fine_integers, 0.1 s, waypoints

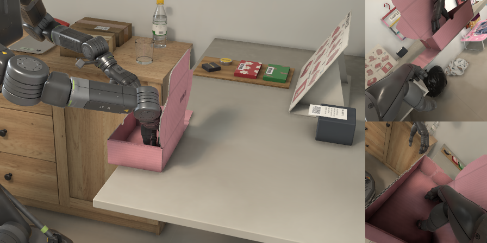R 544 -18 857, 1 0 -100, -4 100 0, 65, tips 15 10 125, 21 87 126, 4 93 125, -12 95 122, -27 95 107. L 357 264 841, 24 -9 -97, -92 31 -26, 70, tips 15 -4 124, 21 -89 126, 4 -90 125, -12 -90 122, -27 -92 108. Base. Camera 997 -1363 1680, -23 86 -46, 96 28 4
54368,-1759,85733,-628,31345,7,6542,1475,960,12469,2055,8714,12572,405,9291,12482,-1229,9479,12179,-2731,9538,10684,35730,26374,84089,-17364,24171,-3252,7031,1530,-403,12407,2067,-8909,12568,415,-8960,12505,-1219,-9008,12159,-2746,-9160,10838,0,0,0

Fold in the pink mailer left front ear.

54026,-2089,84228,-555,31464,-165,7684,1484,76,12465,2078,9276,12555,408,9313,12483,-1230,9461,12180,-2723,9539,10693,35814,26377,84022,-17442,24193,-3190,6999,1530,-415,12381,2063,-8906,12570,412,-8934,12602,-1216,-9023,12159,-2744,-9164,10859,3,5,4
